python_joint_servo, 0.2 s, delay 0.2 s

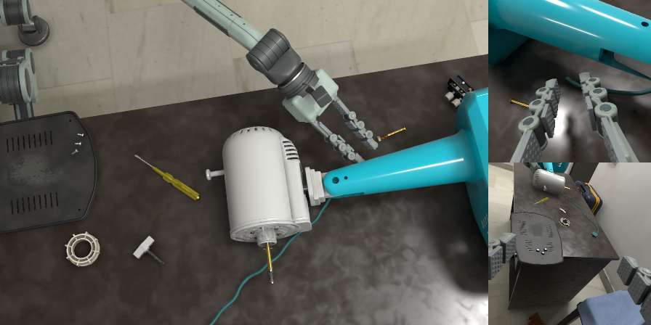R joints 52 41 2 132 -81 84 -5, 429 -99 963, 40 86 -31, 91 -35 21, 116. L joints 35 68 -6 48 -131 40 7, 587 897 705, 65 58 -50, 67 -75 0, 27. Torso joints 118. Camera 1013 669 1976, -32 1 -95, 15 99 -4
right.servo_j([0.902, 0.717, 0.027, 2.306, -1.415, 1.465, -0.086])
right.gripper.move(0.116)
left.servo_j([0.617, 1.192, -0.097, 0.837, -2.281, 0.700, 0.125])
left.gripper.move(0.027)
torso.move(0.118)

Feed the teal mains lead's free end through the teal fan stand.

left.servo_j([0.788, 1.114, -0.156, 0.657, -2.294, 0.642, -0.010])
